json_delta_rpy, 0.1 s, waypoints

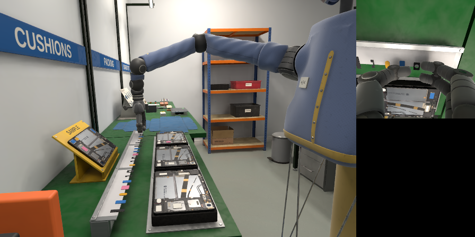R 816 -473 866, -3 0 -100, 0 -100 0, 19, tips 0 -22 159, 15 20 160, -15 20 160. Base. Camera 692 769 1163, -7 -98 -18, -100 7 -3

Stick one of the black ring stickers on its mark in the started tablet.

{"arm": {"position": {"x": -0.6, "y": -2.7, "z": -18.4}, "rotation": {"roll": 0.1, "pitch": 0.0, "yaw": -0.2}, "grip": 0.11, "thumb": {"thumb_x": 0.0, "thumb_y": 0.7, "thumb_z": 0.2}, "index": {"index_x": 0.0, "index_y": 0.1, "index_z": -0.1}, "middle": {"middle_x": 0.0, "middle_y": 0.1, "middle_z": -0.1}}}
